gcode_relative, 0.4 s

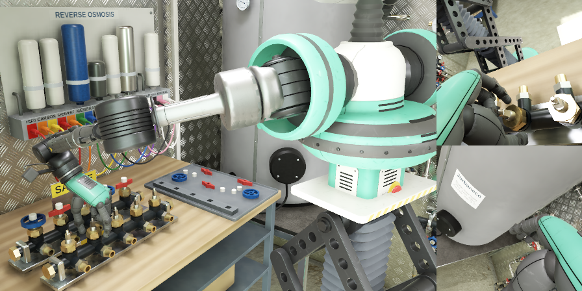R 264 -355 486, -1 0 -100, 88 -48 -1, 96, tips 15 -12 123, 21 106 124, 4 106 125, -13 107 122, -28 104 102. L 365 487 84, 0 0 -100, 78 63 0, 30, tips 17 -16 124, 15 -78 125, 7 -44 69, -10 -41 61, -22 -40 55. Base. Camera -505 753 597, 77 -56 -32, -58 -81 1

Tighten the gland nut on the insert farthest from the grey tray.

T2 G91 G1 X0.1 Y0.0 Z9.7 A0.0 B0.0 C0.0 S29.5
T2 M100 (middle) -1.0 1.3 3.1
T2 M100 (ring) 0.1 2.2 3.8
T2 M100 (little) 1.4 1.2 4.1
